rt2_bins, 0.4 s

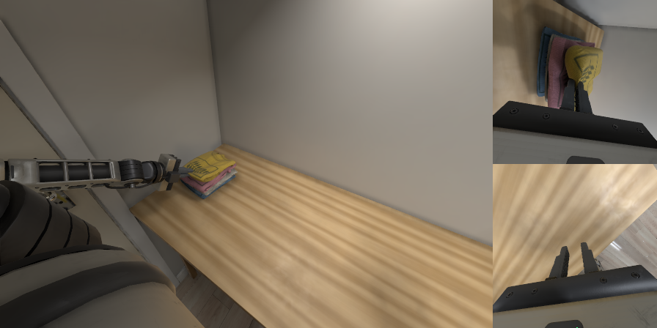R 345 -285 972, 0 0 -100, -62 -78 0, 24. L 382 509 923, 81 1 -59, 59 -5 81, 4. Base. Head 36 39. Camera 110 50 1359, 63 45 -63, 58 -81 0

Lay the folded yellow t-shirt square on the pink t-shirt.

0 128 128 128 128 128 128 199 128 128 128 128 128 128 208 128 128 128 128 128
